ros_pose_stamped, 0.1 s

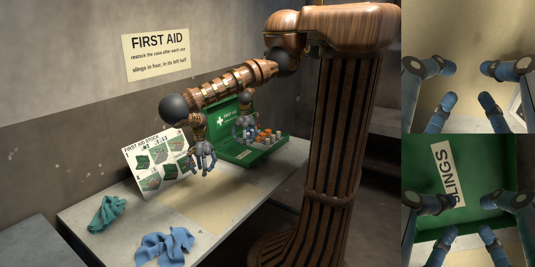R 439 -149 935, -1 -1 -100, -44 90 0, 55, tips 0 -37 179, 37 0 179, 0 37 179, -37 0 179. L 475 268 924, 0 0 -100, 63 78 0, 55, tips 0 37 179, 37 0 179, 0 -38 179, -37 0 179. Base. Camera -291 1266 1678, 56 -73 -40, -81 -59 -5
right_pose: {position: {x: 0.4394, y: -0.1492, z: 0.9355}, orientation: {x: 0.227, y: -0.974, z: 0.002, w: 0.004}}
right_gripper: {position: 0.0546}
right_thumb: {thumb_x: 0.0000, thumb_y: -0.0373, thumb_z: 0.1787}
right_index: {index_x: 0.0371, index_y: 0.0002, index_z: 0.1787}
right_middle: {middle_x: 0.0000, middle_y: 0.0370, middle_z: 0.1790}
right_ring: {ring_x: -0.0373, ring_y: 0.0004, ring_z: 0.1787}
left_pose: {position: {x: 0.4749, y: 0.2684, z: 0.9239}, orientation: {x: -0.335, y: -0.942, z: 0.001, w: 0.000}}
left_gripper: {position: 0.0554}
left_thumb: {thumb_x: 0.0000, thumb_y: 0.0374, thumb_z: 0.1785}
left_index: {index_x: 0.0370, index_y: 0.0000, index_z: 0.1791}
left_middle: {middle_x: 0.0002, middle_y: -0.0377, middle_z: 0.1786}
left_ring: {ring_x: -0.0368, ring_y: -0.0003, ring_z: 0.1788}
base: {forward: 0.0000, left: 0.0000, turn_left: 0.000}

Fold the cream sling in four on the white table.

right_pose: {position: {x: 0.4447, y: -0.1087, z: 0.9269}, orientation: {x: 0.282, y: -0.959, z: 0.000, w: -0.001}}
right_gripper: {position: 0.0544}
right_thumb: {thumb_x: 0.0000, thumb_y: -0.0369, thumb_z: 0.1787}
right_index: {index_x: 0.0368, index_y: 0.0002, index_z: 0.1787}
right_middle: {middle_x: 0.0000, middle_y: 0.0371, middle_z: 0.1789}
right_ring: {ring_x: -0.0374, ring_y: 0.0004, ring_z: 0.1786}
left_pose: {position: {x: 0.4815, y: 0.3127, z: 0.9211}, orientation: {x: -0.384, y: -0.924, z: 0.001, w: 0.001}}
left_gripper: {position: 0.0555}
left_thumb: {thumb_x: 0.0000, thumb_y: 0.0375, thumb_z: 0.1785}
left_index: {index_x: 0.0377, index_y: 0.0000, index_z: 0.1790}
left_middle: {middle_x: 0.0002, middle_y: -0.0378, middle_z: 0.1785}
left_ring: {ring_x: -0.0369, ring_y: -0.0003, ring_z: 0.1788}
base: {forward: 0.0000, left: 0.0001, turn_left: 0.000}
